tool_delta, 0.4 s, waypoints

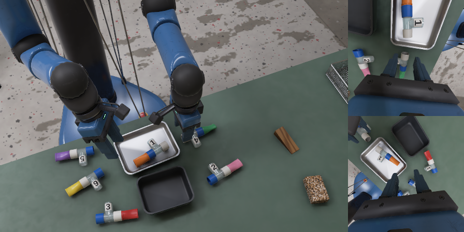R -143 797 410, 31 93 -20, -15 -16 -97, 42. L 33 872 502, -1 100 -1, -38 0 93, 43. Camera 935, 1 85 53, 100 -1 0

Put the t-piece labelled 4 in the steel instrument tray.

R500500500 L498501510500499500500
